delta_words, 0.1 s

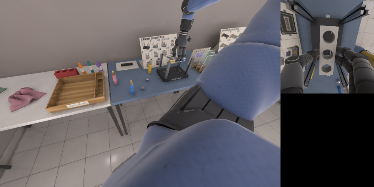R 316 414 779, 0 100 -3, 26 -2 -96, 42, tips 0 -32 176, 15 32 178, -15 32 178. Base. Head -47 48. Camera 593, 0 75 66, 100 0 0

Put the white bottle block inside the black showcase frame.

R right 3 down 51 near 1 ccw 1 close 15t500519494i500484496m500484496
